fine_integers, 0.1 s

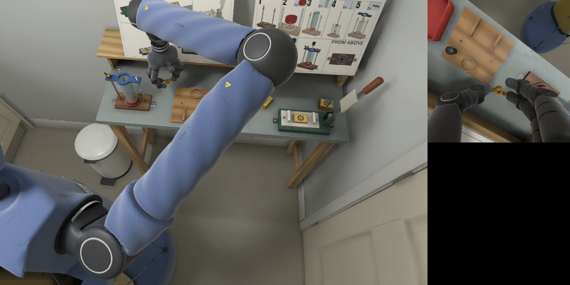R 674 -13 955, 1 2 -100, -79 61 0, 27, tips 0 -26 176, 15 22 177, -15 26 178. Base. Camera 109 -490 1856, 40 19 -90, 44 -90 1
67359,-1320,95477,-13743,28057,131,2724,0,-2581,17613,1517,2204,17708,-1517,2581,17820,0,0,0

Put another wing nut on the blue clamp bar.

65429,473,99149,-15836,26935,161,1234,0,-2190,17505,1517,2194,17713,-1517,2065,17672,-4,-1,0
